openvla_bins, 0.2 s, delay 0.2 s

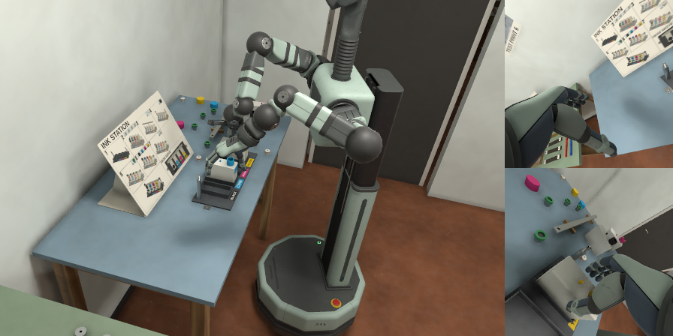R -74 -111 1735, -6 81 59, 22 -56 80, 59, tips 13 3 105, 18 75 106, 4 75 105, -11 75 102. L -73 0 1217, -7 80 60, 99 1 11, 81, tips 13 10 103, 18 -89 104, 3 -89 105, -11 -90 102. Base. Camera 1864, 7 -80 -59

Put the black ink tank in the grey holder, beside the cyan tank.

117 109 130 129 111 116 203 128 128 128 128 128 128 128 128 128 128 128 128 128 128 128 128 128 128 255 128 128 128 128 128 128 128 128 128 128 128 128 128 128 128
